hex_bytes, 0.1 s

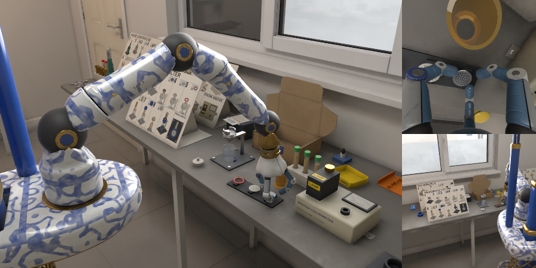R 213 672 949, 14 99 0, 52 -7 -85, 36, tips 0 -31 133, 20 11 132, -21 14 133. Base. Camera 689, -1 43 90, 100 3 0

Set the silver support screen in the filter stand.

800800800800800800C67800800800800800800800800800800800800
